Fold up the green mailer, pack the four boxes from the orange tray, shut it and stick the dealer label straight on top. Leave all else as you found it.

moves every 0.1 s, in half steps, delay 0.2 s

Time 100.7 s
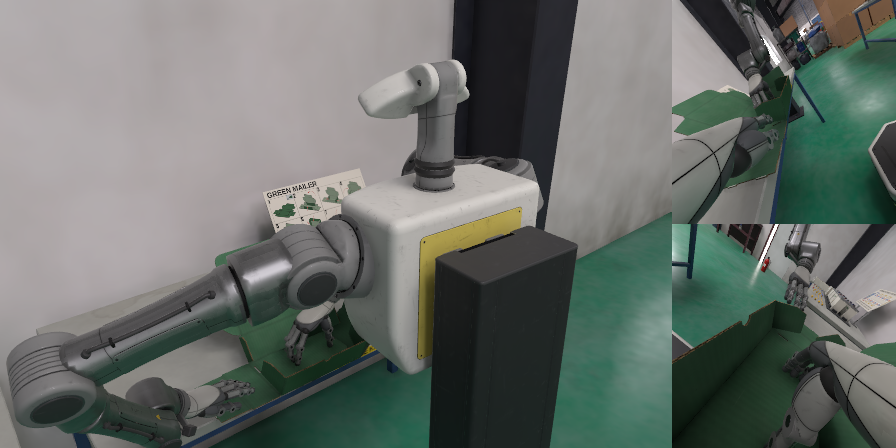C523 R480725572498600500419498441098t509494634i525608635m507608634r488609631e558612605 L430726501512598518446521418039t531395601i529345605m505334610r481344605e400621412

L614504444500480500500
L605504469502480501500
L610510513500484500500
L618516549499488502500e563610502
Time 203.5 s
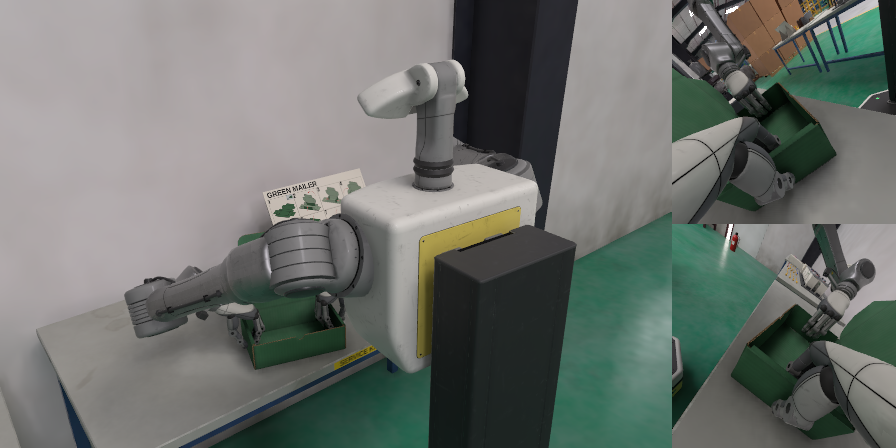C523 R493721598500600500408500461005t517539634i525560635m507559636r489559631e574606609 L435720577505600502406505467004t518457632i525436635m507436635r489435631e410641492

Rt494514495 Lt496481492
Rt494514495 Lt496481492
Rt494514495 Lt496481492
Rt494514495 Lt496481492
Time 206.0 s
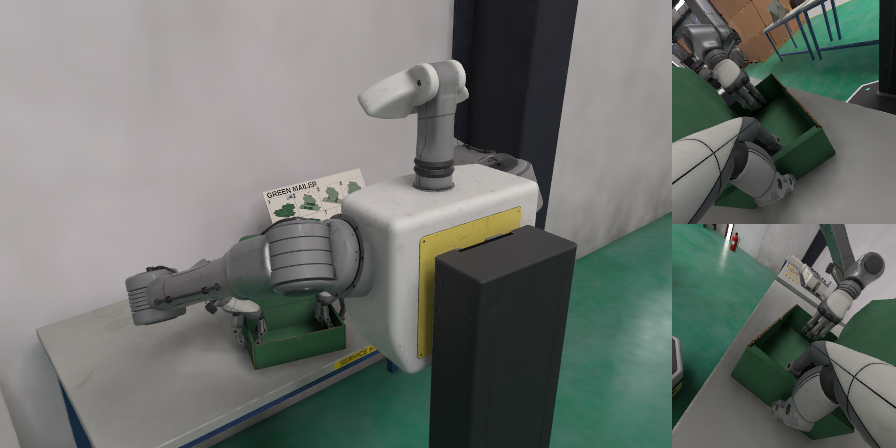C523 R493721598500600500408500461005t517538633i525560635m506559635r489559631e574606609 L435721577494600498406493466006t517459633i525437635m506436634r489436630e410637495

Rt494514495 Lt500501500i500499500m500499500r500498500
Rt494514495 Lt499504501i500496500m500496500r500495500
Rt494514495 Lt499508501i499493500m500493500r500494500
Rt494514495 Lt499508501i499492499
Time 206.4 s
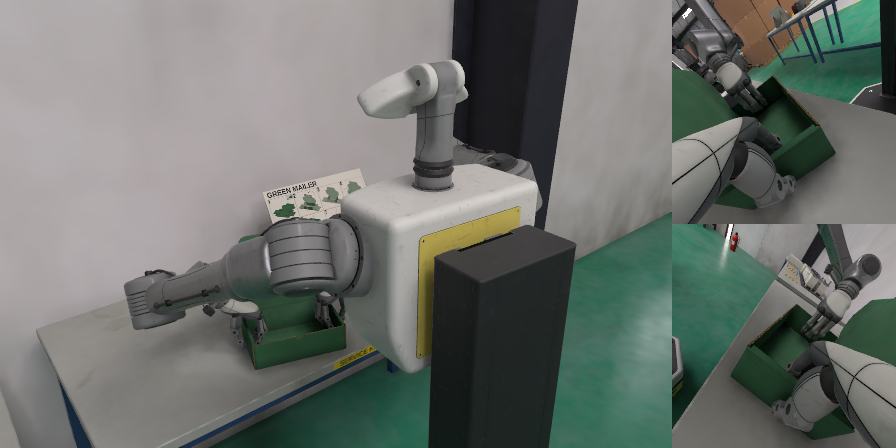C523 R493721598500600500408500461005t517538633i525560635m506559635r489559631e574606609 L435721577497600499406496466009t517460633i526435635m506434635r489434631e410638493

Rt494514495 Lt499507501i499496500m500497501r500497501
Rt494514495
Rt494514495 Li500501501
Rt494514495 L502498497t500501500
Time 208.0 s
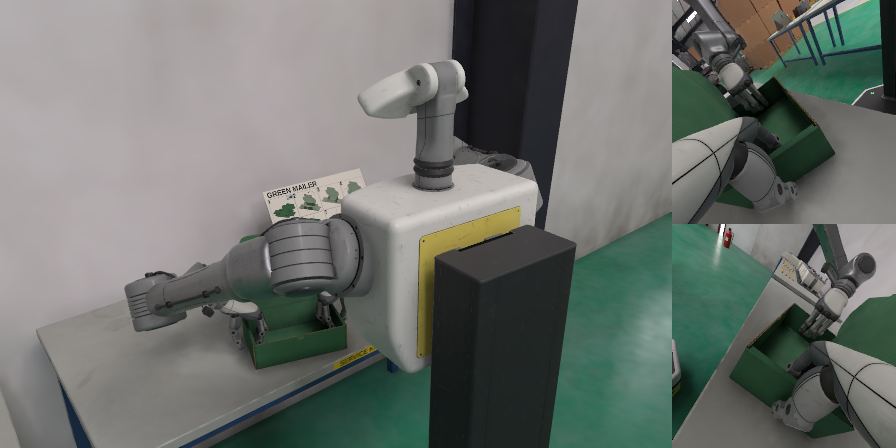C523 R494721598500600500406500465005t517538634i525559635m506559635r489559631e578608609 L436721577499600500406499466018t516467634i525433636m506433635r489434632e410639493

R526498538500488500500t494514495 L539498510500486500500t501495500m500501500
R526498540500486500500t494514495m500495498 L542498512500486500500t501496500i500500499
R528498539500486500500t494514495 L542498512500486500500t501496500
R528498539501486498500t494514495 L540498511500486500500t500497499i499504499m500502499
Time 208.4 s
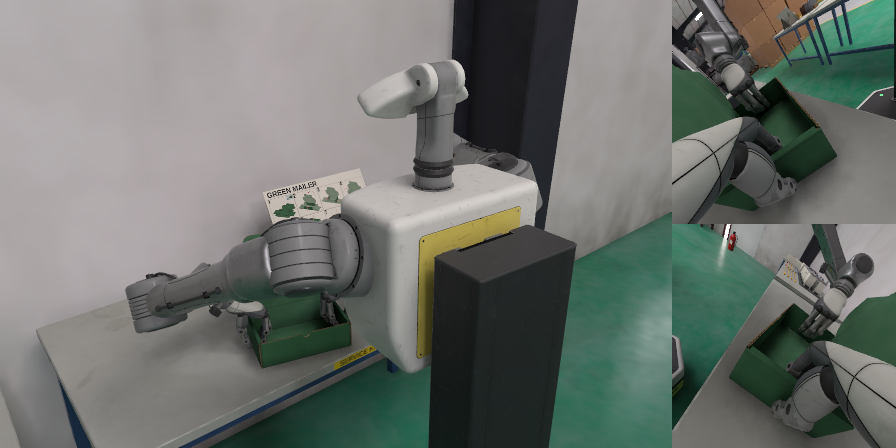C523 R497721602500600500408500461005t517538634i525559635m506559635r489559631e576604609 L441721578500600500408500461009t516462634i525437636m506437636r489435631e410639493

R528496539501486498500t494514495 L543498511502486501500t501491497i499508498m500504498
R526498538500486500500t494515495 L543498511502486501500t501485494i498511497m500506498r500501500
R526498538500486500500t494515495 L540498511501486498500t501484494
R526498538500486500500t494515495e492510497 L542498512501486498500t501484495
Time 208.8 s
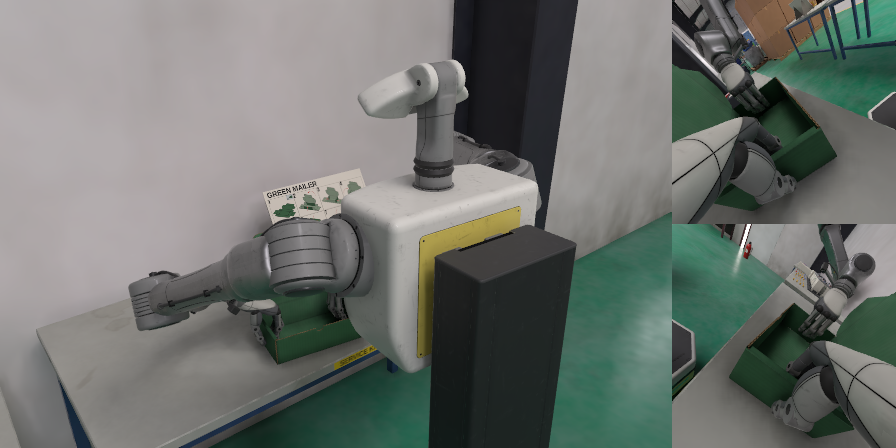C523 R502721610500600500412500452005t517538634i525559635m506559635r489559631e572600609 L449721581500600500412499452007t517461634i525439635m507437635r489435631e411639494

R528498539501486498500t494515495m500496498e500522500 L542498512500486500500t501485495i499510497r500501500
R528500539501486498500t494515495r500498499e503528499 L541496510500486500500t501485494r500501500
R519498526t494515495 L527498505500490500500t501485494
R508498510500496500500t494514495 L512498500t501485495i498510496m499505498r500501500
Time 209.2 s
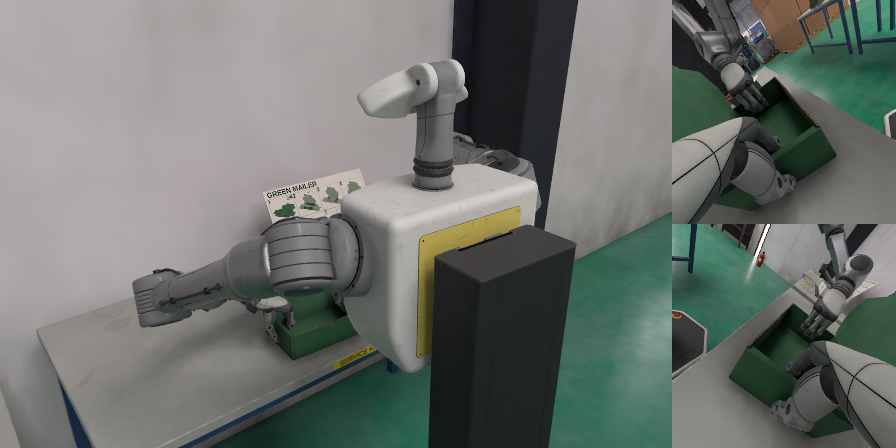C523 R507721619499600500418500443005t517538634i525559635m507559635r489559631e572601609 L457721584500600500418500443005t517459634i525439635m507438635r489436631e412639497

R503498499t494514495 Lt501486495
Rt494514495 Lt501486495r500501500
Rt495512496i499494498 Lt501488496i499509497m500504498
Rt498505498i500497499m500498499r500499500 Lt500495498i500504499m500502499
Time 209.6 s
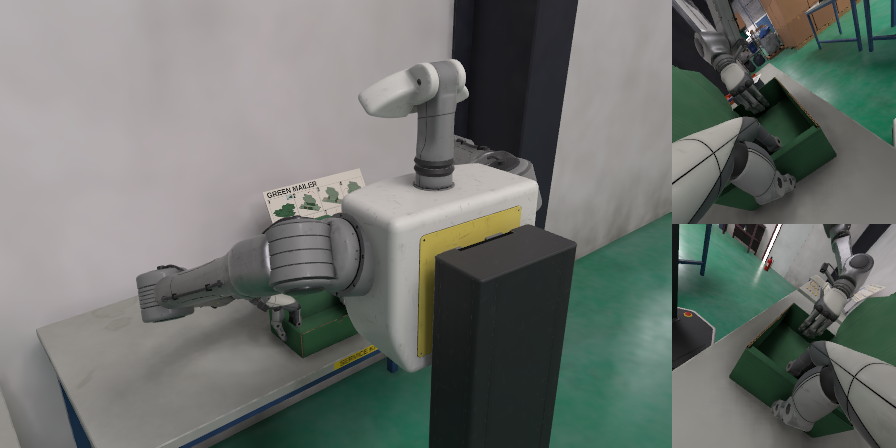C523 R510721622500600500421500439005t517538634i525559635m507559635r489559631e572603609 L461721585500600500420500440005t517459634i525439636m506438635r489436631e413638498

Rt500499500i500500499m500501500r500501500 Lt500501500i500499500m500499500r500499500
Ri500501500
Rt500499500m500501500r500501500 Lt500501500i499499500m500499500r500498500
Rt500499500i500501500m500501500r500501500 Lt500501500m500499500r500498500
Rt500498500i500502500m500502500r500502500 Lt500502500i500498500m500498500r500497500
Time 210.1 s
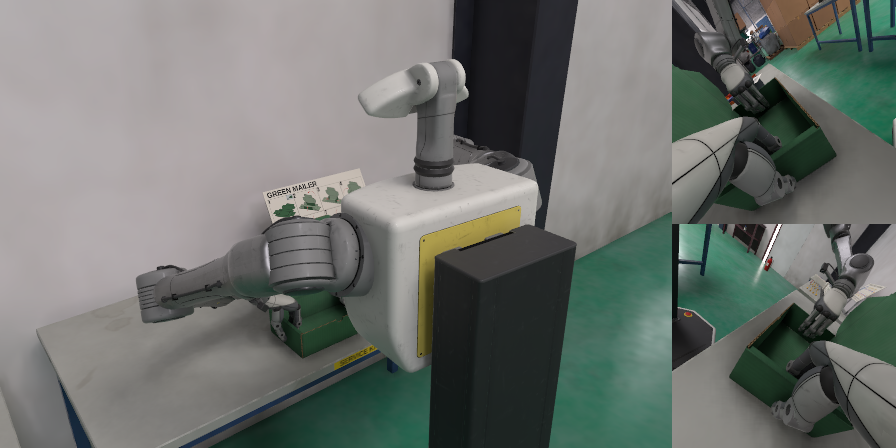C523 R510721622500600500420500439008t516537634i525561635m507561635r489561631e572603609 L461721585500600500420500440008t517461634i525437636m506436636r489436631e413638498

Rt499497500i499504500m500503500r500504500 Lt499504500i500495499m500495499r500496500
Rt500498500 Lt499504500i500494499m500496499r500497500
Ri500503500m500503500r500504500 Li500496499m500498500r500499500
Rt500501501 Lt500502500i500499500
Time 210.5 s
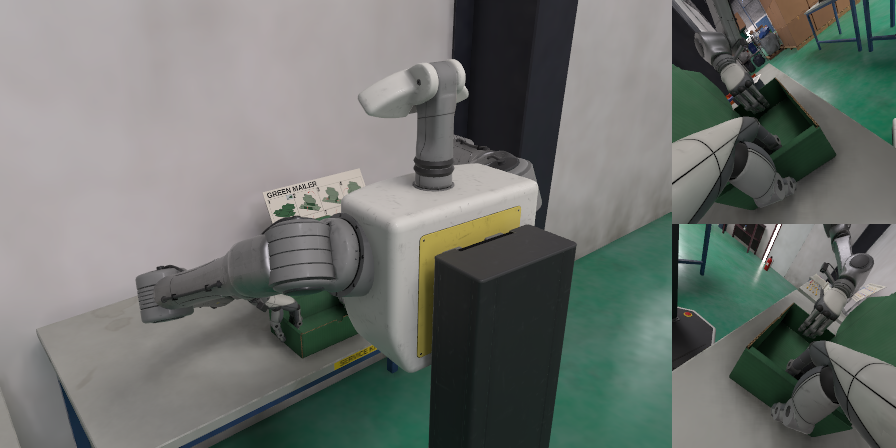C523 R510721622500600500420500440013t516535634i525564636m507564636r488564631e572603609 L461721585500600500420500440014t516464634i525434635m506433635r489432631e413638498

Rt500497501i500505500m500505500r500506500 Lt499505500i500497500m500497500r500497500
Rt499496500i500505500m500506500r500506500 Lt499505500m500496500r500496500
hold
hold
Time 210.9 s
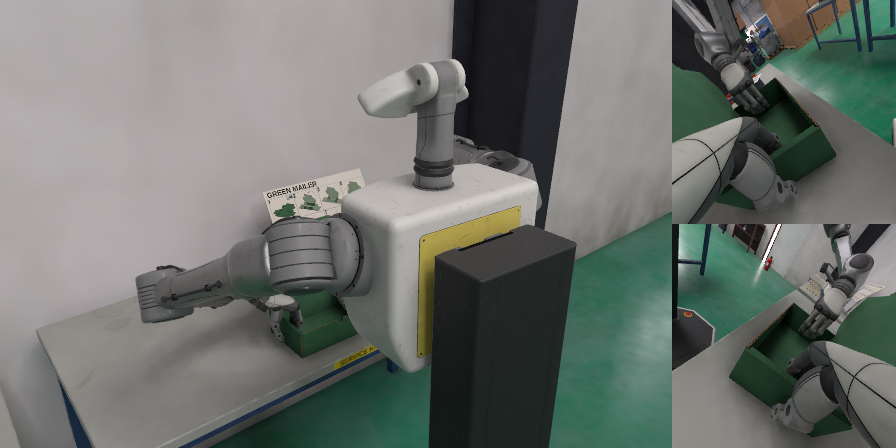C523 R510721622500600500420500440019t516533635i525568636m507568636r488569631e572603609 L461721585500600500420500440021t516468634i525430635m506430635r489430631e413638498

hold
L501496498t500502500i500499500m500499500r500499500
R501480498t499496500i500504500m500504500r500504500 L501470498t499505500i500495500m500495500r500495500
R501456498t500499500i500501500m500501500r500501500e517480504 L499434497t500502500i500499500m500499500r500498500
R501420498t499496500i500504500m500503500r500503500e537458505 L498404496502498501500t499504500i500496500m500496500r500496500
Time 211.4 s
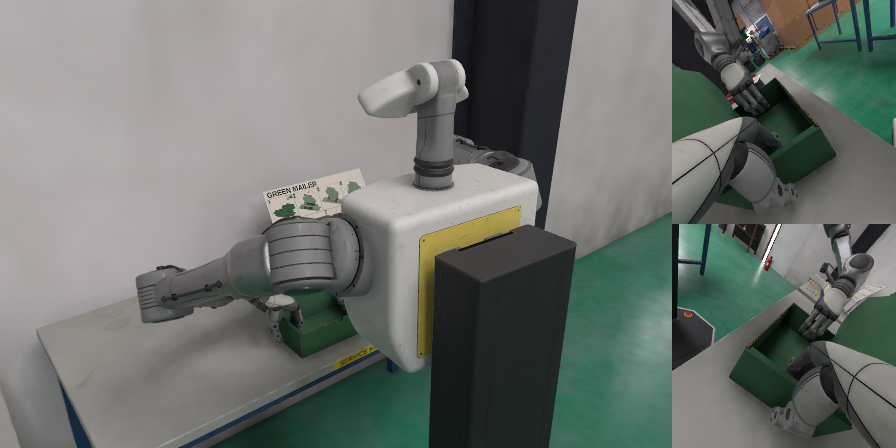C523 R510721622500600500420500440025t515530634i525571636m507571636r488572631e572603609 L461721585500600500420500440027t515471634i525428635m506428635r489427631e413638498

R502394497500502500500t499494500i500506500m500505500r500505500e549444505 L498396492501494498500t499506500i500494500m500495500r500495500e482464503
R506396494498516499500t499492500i500508500m500508500r500508500e560446503 L484410473502488497500m500494500r500494500e463450469
R511420490498534499500e572462498 L462436448503482495500
R520444484497546501500 L439456421503478495500
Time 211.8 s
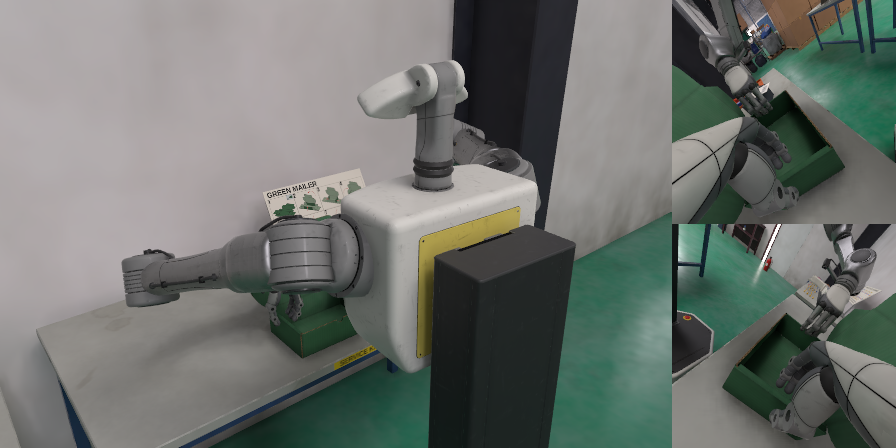C523 R510707622500600501420500440033t515526634i525575636m507575636r488576631e580593610 L460704585500600501421500438036t514475634i525423635m506423635r489422631e407628497

R527452479499550502500 L426464401503476495500
R539464473500550500500 L420470390503476495500
R546474468500548500500 L422472391503476495500
R537486476499532502500 L428476400503478495500
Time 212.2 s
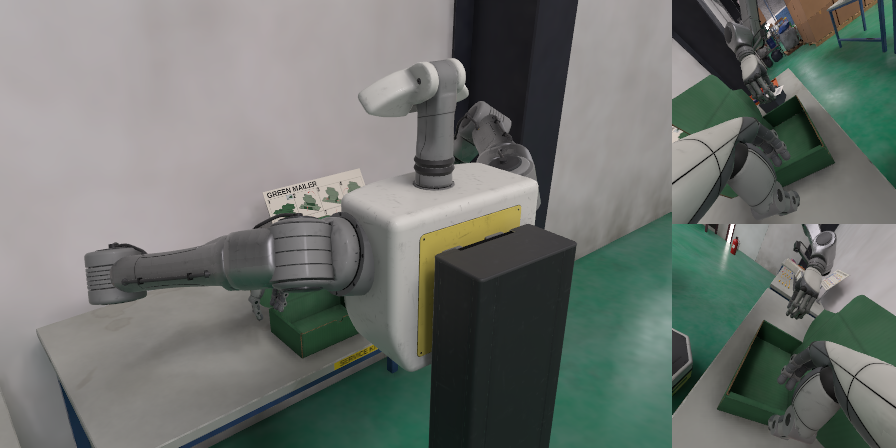C523 R513694620500600500406500465044t514521634i525581636m507581636r488582631e596585609 L450694571502600504431504428044t514479634i525419635m506419635r489418631e396618479

L433478408502478497500
R504500498500502500500 L435482409501480498500
R499500502 L435482409501480498500
L436482407501482498500
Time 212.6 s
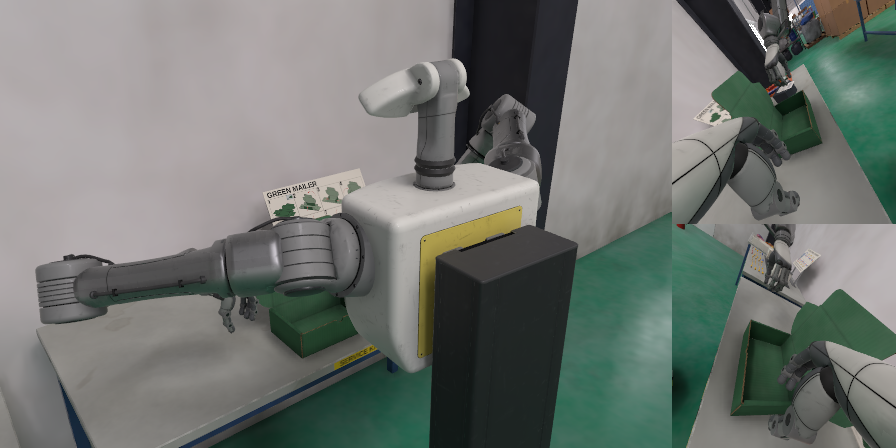C523 R520690615499600500401499488045t514521634i525581636m507581636r488582631e607582606 L435688551504600508444509418044t514479634i525419635m506419635r489418631e390610453

L437480405501480498500
L438482404501480498500
L439484402503480499500
L438488404503480499500
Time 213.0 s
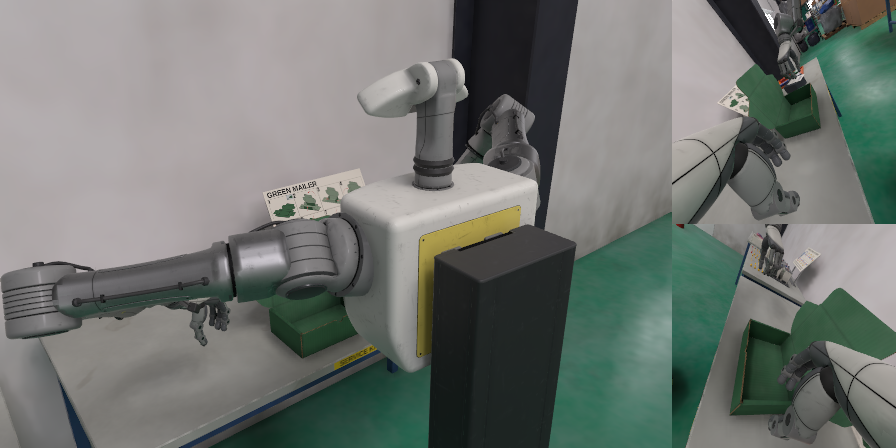C523 R520691616500600500401500488045t514521634i525581636m507581636r488582631e607582606 L422684533504599510456510411044t514479634i525419635m506419635r489418631e391602430

L438492404503480499500
L440494405502482497500
L441496406503482499500e538452432
L457500430502486501500e527458458
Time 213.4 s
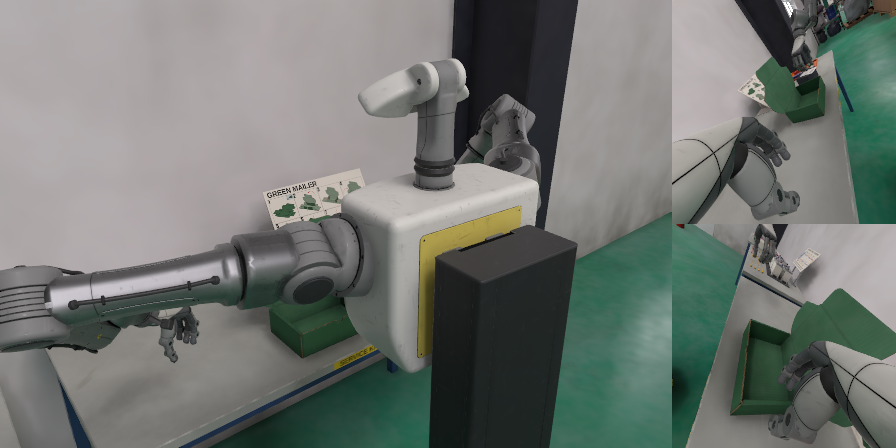C523 R520690616500600500401500488045t514521634i525581636m507581636r488582631e607582606 L409681514503599512469513406044t514479634i525419635m506419635r489418631e398593410

L479502463
hold
hold
hold
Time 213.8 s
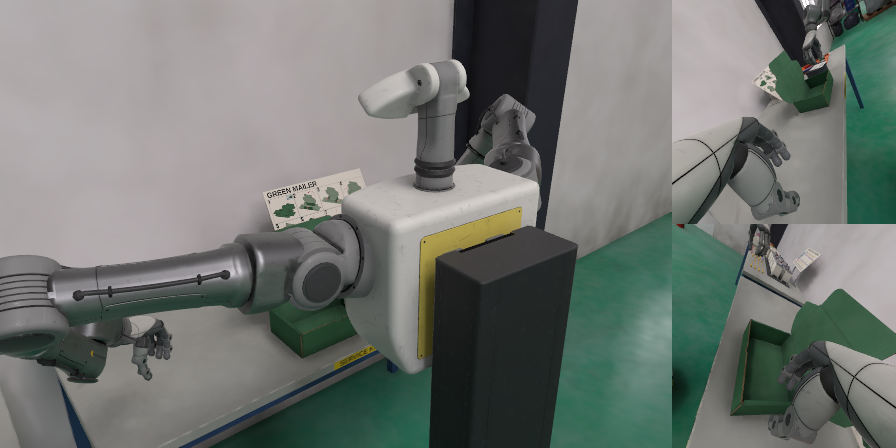C523 R520690615500600500401500488045t514521634i525581636m507581636r488582631e607582606 L401680500503599514477514404044t514479634i525419635m506419635r489418631e404585401

hold
hold
R504498498 L504498493
L503498495
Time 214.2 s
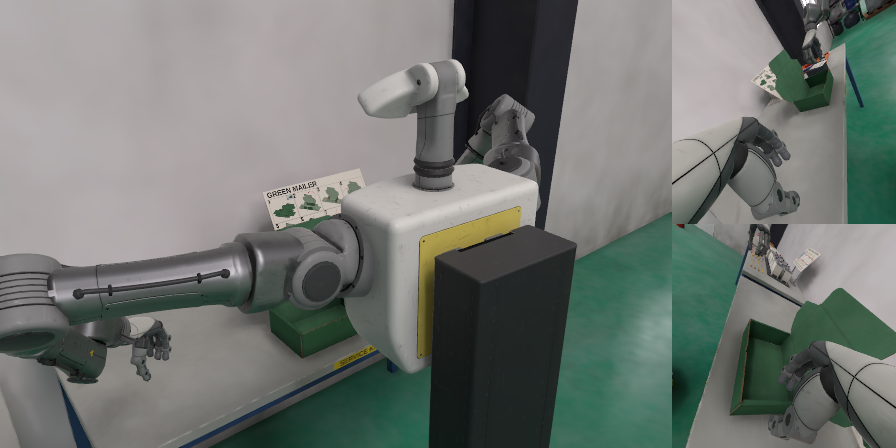C523 R520691616500600500401500488045t514521634i525581636m507581636r488582631e607582606 L400681501503599513477514404044t514479634i525419635m506419635r489418631e404585400

hold
hold
hold
B501497500
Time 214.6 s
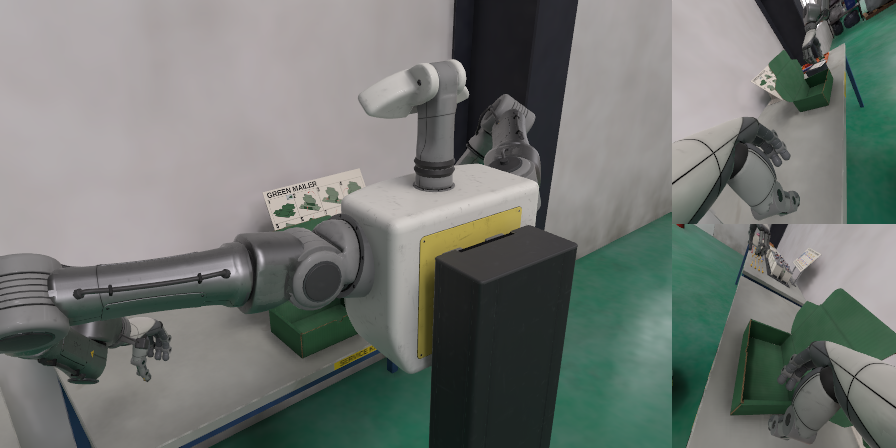C523 R520691616500600500401500488045t514521634i525581636m507581636r488582631e607582606 L400681500503599513478514404044t514479634i525419635m506419635r489418631e404585400

B504490499
B507479497
L506496502500500500500 B511468495
B514457494
B517449494
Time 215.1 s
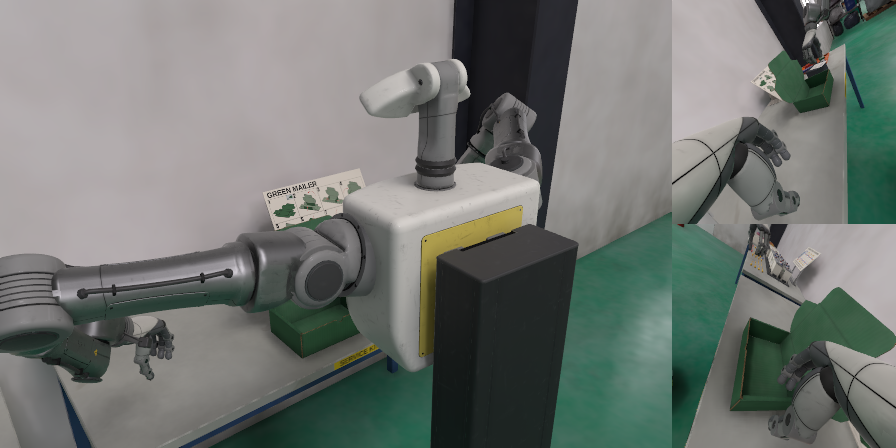C523 R522690618500600501401500488045t514521634i525581636m507581636r488582631e610582610 L402681503503599514477514404044t514479634i525419635m506419635r489418631e406585404

B519442493
B521437492
B522434491
B522432491
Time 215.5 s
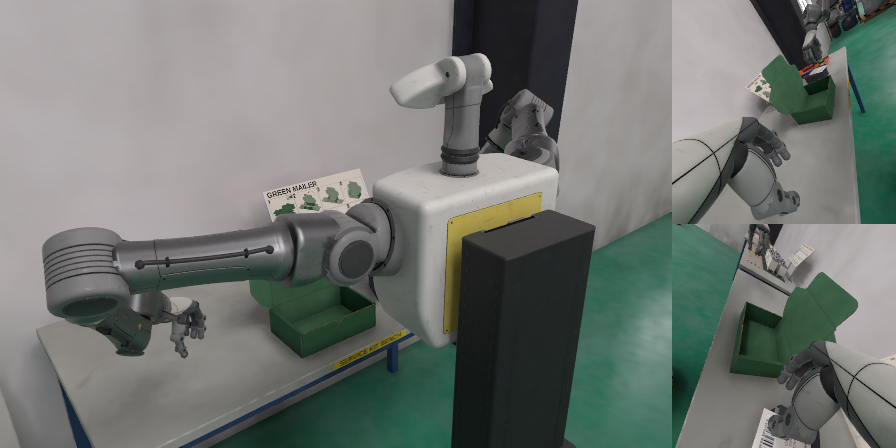C523 R539691636500600500401500490045t514521634i525581636m507581636r488582631e626582624 L417680523503599514475514404044t514479634i525419635m506419635r489418631e419585423

B522433491
B521435492
B520440492
B518446493
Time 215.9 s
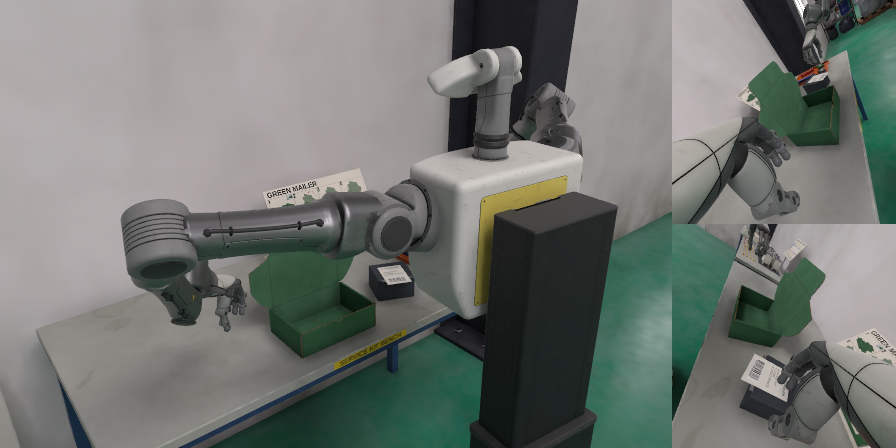C523 R562691658500600500400500492045t514521634i525581636m507581636r488582631e648582645 L437681548504599513473514405044t514479634i525419635m506419635r489418631e436585448

B515455494
B512464495
B509474496
B505485498
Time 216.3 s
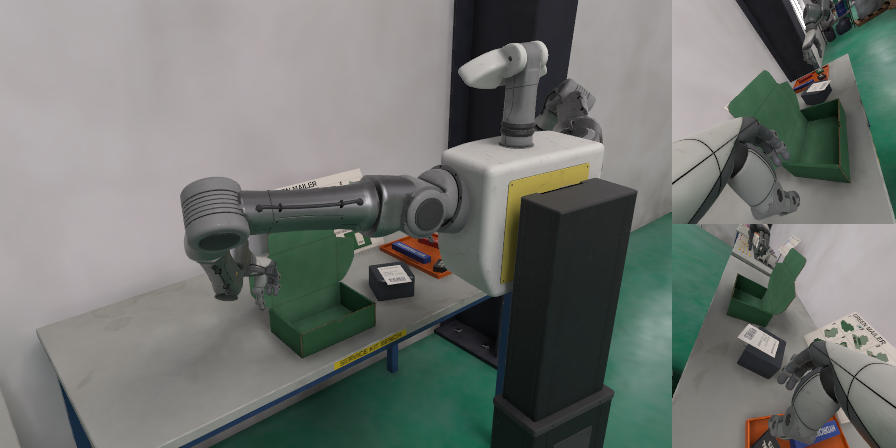C523 R581691676500600500400500494045t514521634i525581636m507581636r488582631e667582661 L454680569504599513471513405044t514479634i525419635m506419635r489418631e451585468

hold
hold
hold
hold
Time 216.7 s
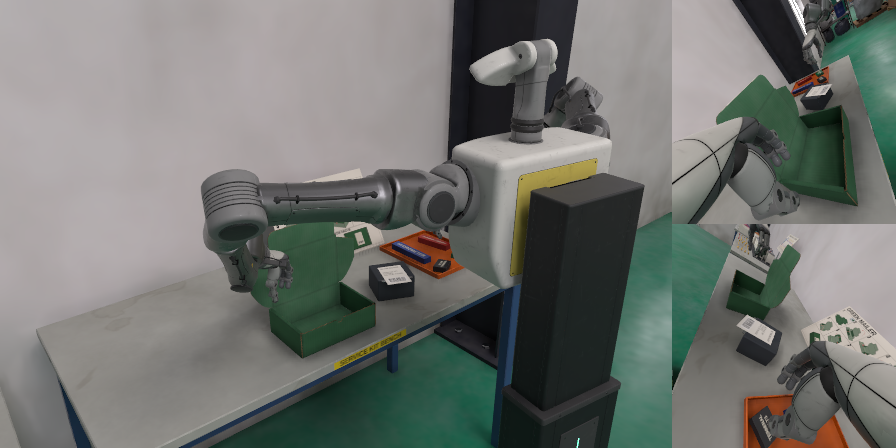C523 R588691682500600500400500495045t514521634i525581636m507581636r488582631e673582666 L460680575504599513471513405044t514479634i525419635m506419635r489418631e456585475

hold
hold
hold
hold
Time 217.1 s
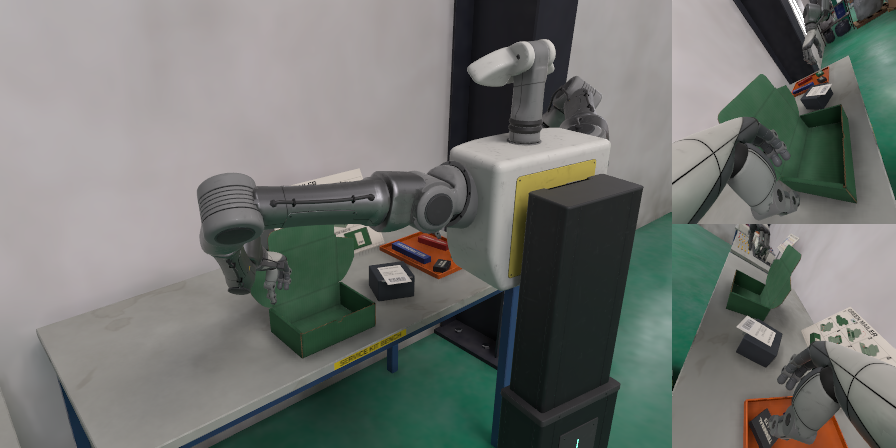C523 R587690681500600500400500495045t514521634i525581636m507581636r488582631e673582666 L459681575504599513471514405044t514479634i525419635m506419635r489418631e455585475

hold
R490500515500532500500t500499500
R479504534500564500500i500501500m500501500r500501500
R476506541500578500500
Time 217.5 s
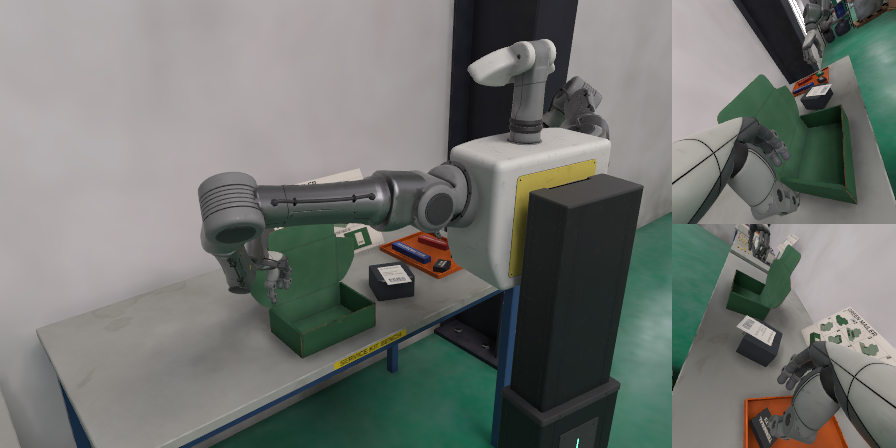C523 R587690681500600500400500495045t514521634i525581636m507581636r488582631e673582666 L459681575504599513471514405044t514479634i525419635m506419635r489418631e455585475

R474508540502580501500t500499500
R472508539502580501500i500501500
R472510539502582501500e456530515
R474512540503580499500
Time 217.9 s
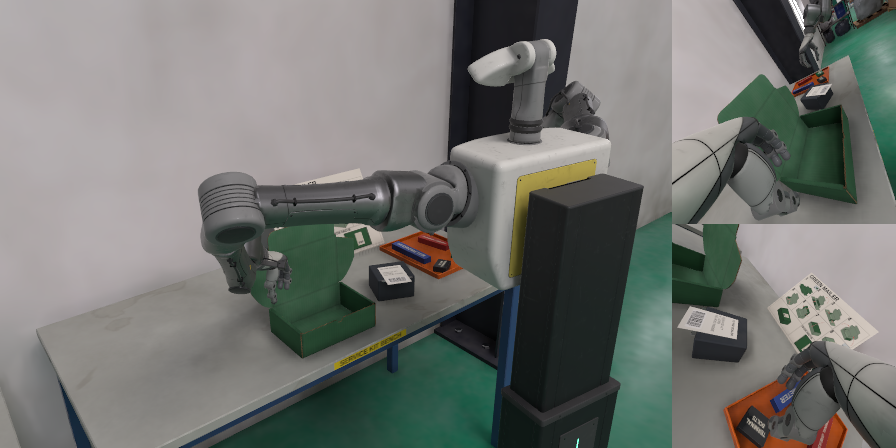C523 R582692689500600499410500543046t514520634i525582636m507582636r488583631e672586666 L459681575504599513471514405044t514479634i525419635m506419635r489418631e455585475

R473516542503580499500
R471518541503580499500
R472522539503582499500e412536512
R472524539503582499500e402538509
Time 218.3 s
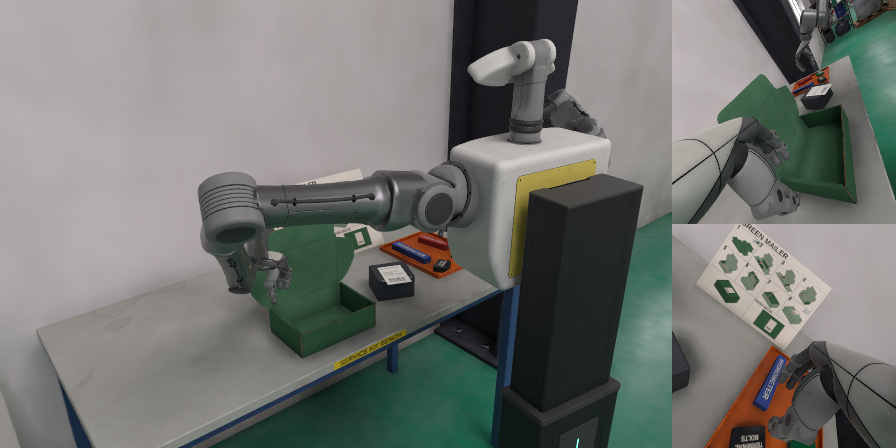C523 R576695698500600499447501585047t513519634i525583636m507582636r488583631e662592669 L459681575504599513471514405044t514479634i525419635m506419635r489418631e455585475

R473524542503580499500e401540503
R474526540503580499500e394546498
R472528539503580499500e389550491
R471532541503580499500
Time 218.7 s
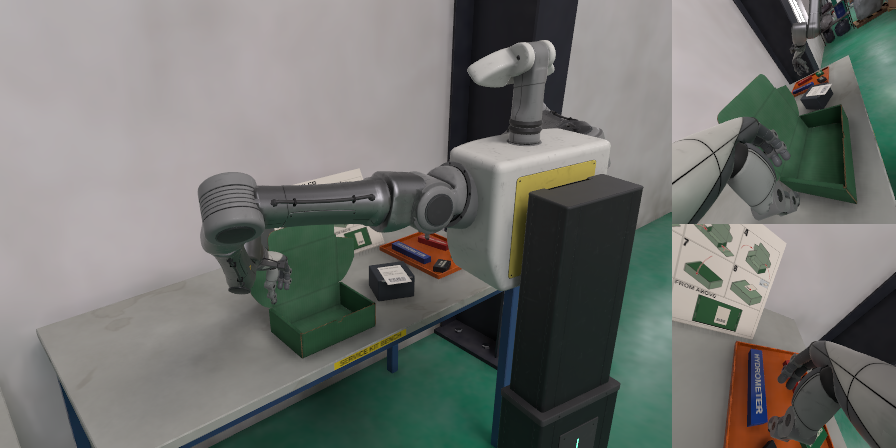C523 R571700706499600499501501600047t513519634i525583636m507582636r488583631e645599671 L459681575504599513471514405044t514479634i525419635m506419635r489418631e456585475

R471534541501580498500
R475536539501578498500
R477536535503572499500
R483524523503550499500
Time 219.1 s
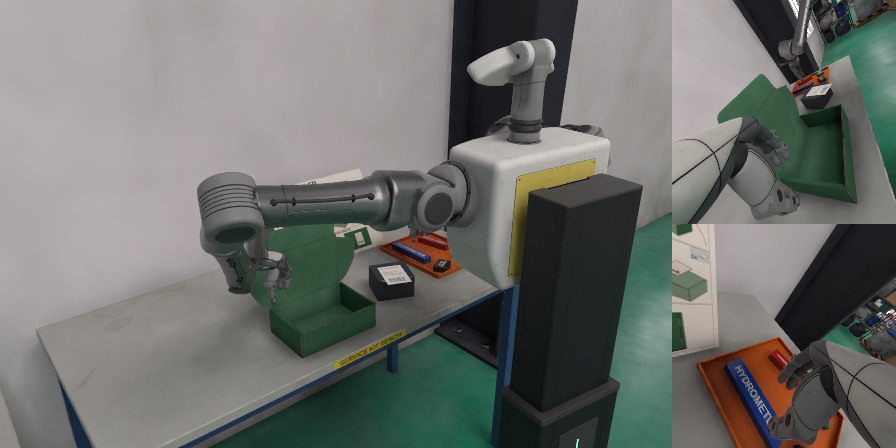C523 R565707715499600499554501584047t513519634i525583636m507582636r488583631e625610668 L459681575504599513471514405044t514479634i525419635m506419635r489418631e455585475

R494510508503524499500
hold
hold
R504498497
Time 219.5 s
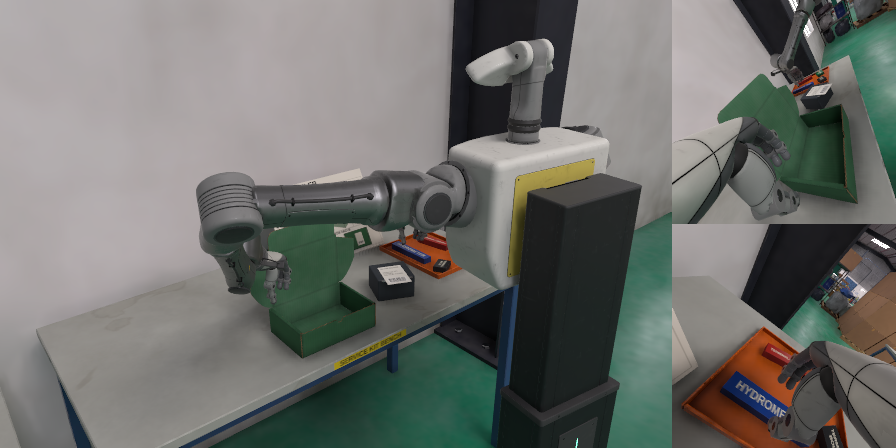C523 R561712720500600499581501559047t513519634i525583636m507582636r488583631e608622660 L459681575504599513471514405044t514479634i525419635m506419635r489418631e455585475

hold
R501506498
R503532499
R505552498
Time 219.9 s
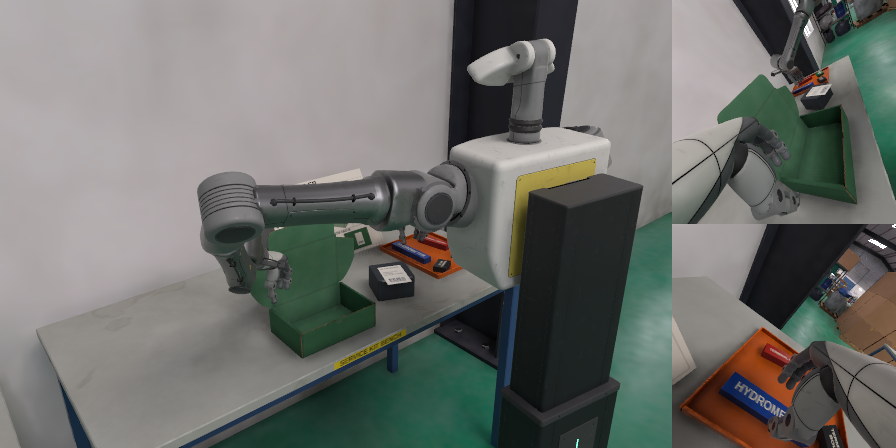C523 R561712720500600500581500559047t513519634i525583636m507582636r488583631e608622660 L459681575504599513471514405044t514479634i525419635m506419635r489418631e455585475

R505554498
R504538500e469534470
R503518499
hold
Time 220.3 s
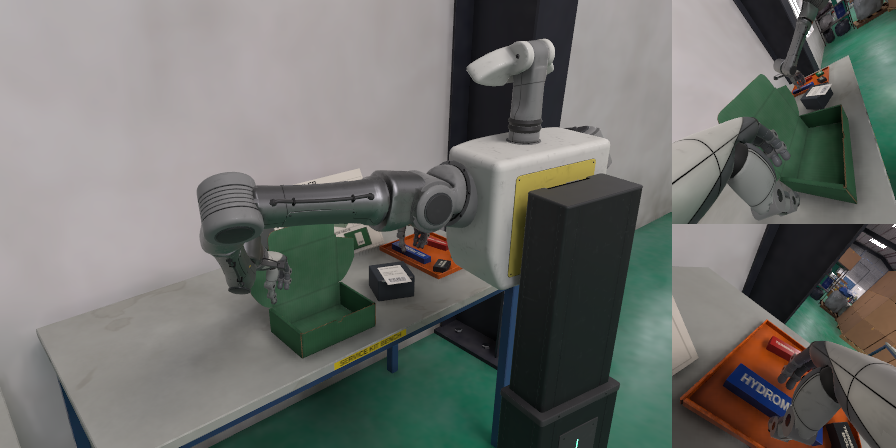C523 R561721721500600500581500559047t513519634i525583636m507582636r488583631e604629656 L459681575504599513471514405044t514479634i525419635m506419635r489418631e455585475

hold
Rt500502500i500497500m500497500r500498500
Rt501505501i500494500m500494500r500495500
hold
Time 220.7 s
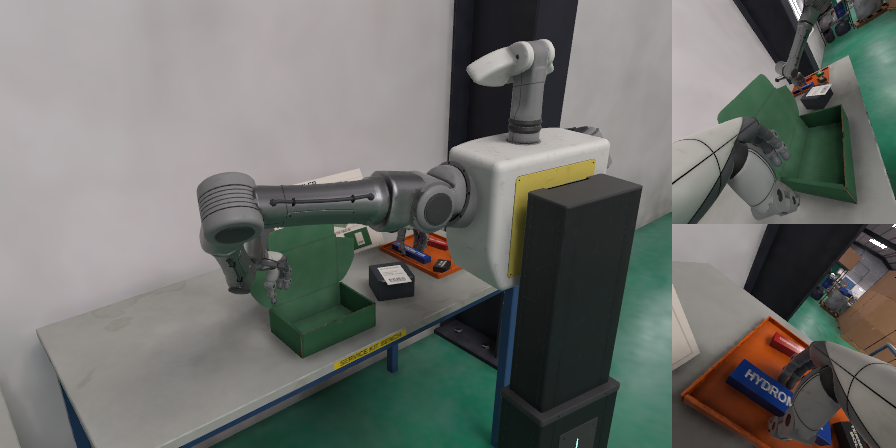C523 R561723721500600500581500559047t513519634i525583636m507582636r488583631e602631654 L459681575504599513471514405044t514479634i525419635m506419635r489418631e455585475

Rt501504500i500494500m500494500r500495500
Rt501506500i500494500m500494500r500495500
Ri500494500m500494500r500495500
Rt501505500i500494500m500494500r500495500
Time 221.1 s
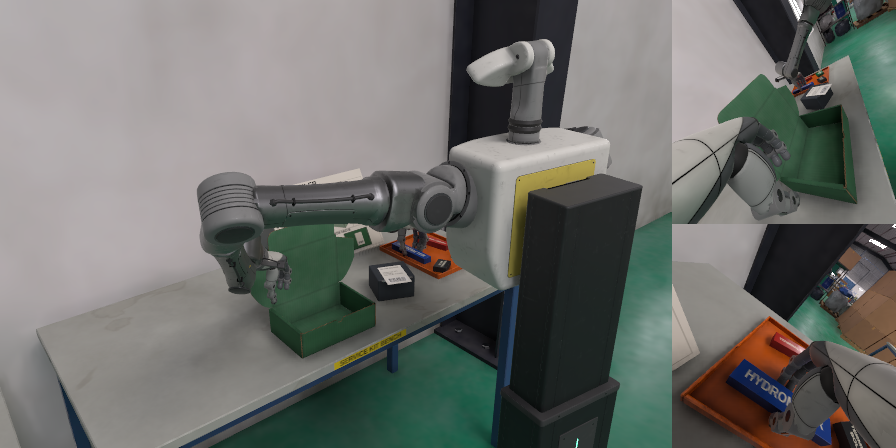C523 R561723721500600500581500559035t514524634i525576636m507575636r488577631e602631654 L459681575504599513471514405044t514479634i525419635m506419635r489418631e455585475

Rt500504499i499497499m499498499r500494500
Rt501510497i499495498m499498498r500494500
Rt502516496i499493498m499497498r500498499
Rt501517496r500498499
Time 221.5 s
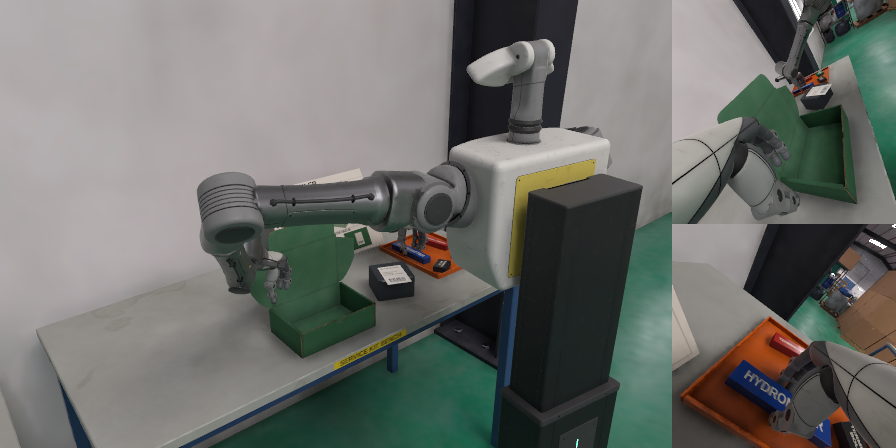C523 R561723721500600500581500559031t514525635i525572636m507572636r488572632e602631654 L459681575504599513471514405044t514479634i525419635m506419635r489418631e455585475

Rt501516496i499492498m500496499
Rt501515497r500498499
Rt501515497
Rt501515497
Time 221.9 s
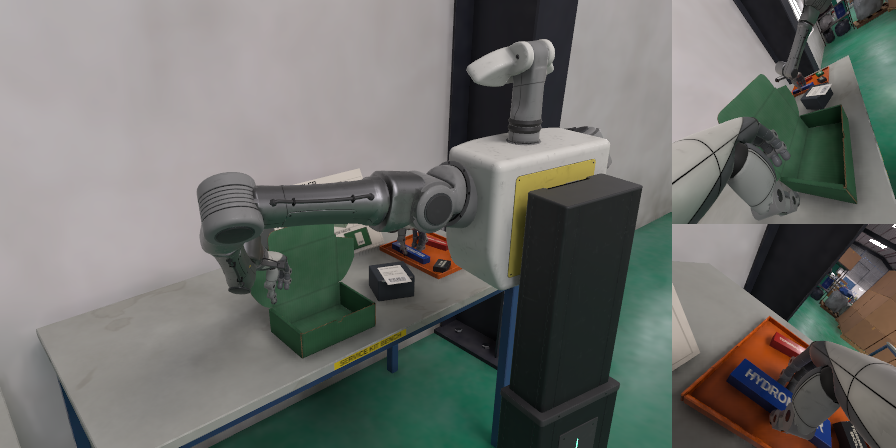C523 R561723721500600500581500559029t515527634i525572636m506572635r488572631e602631654 L459681575504599513471514405044t514479634i525419635m506419635r489418631e455585475

Rt501515496r500499500
Rt501515496
Rt501515496
R505496498t500515497
